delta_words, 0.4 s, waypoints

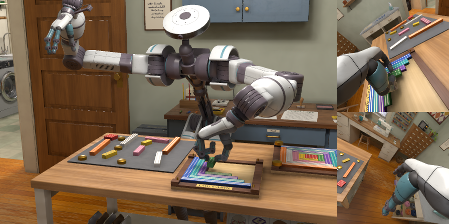R -489 125 1848, 0 100 0, -46 0 -89, 119, tips 21 -14 152, 30 130 154, 6 130 155. L 140 471 1274, -2 100 6, 98 4 -22, 6, tips 24 -39 134, 27 -75 136, 9 -56 79. Base. Camera 1383, 0 23 97, 100 1 0

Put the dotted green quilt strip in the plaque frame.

R right 0t500500500 L left 1 down 12 tipaway 1 ccw 1 close 6t501491496i501508496m500500500
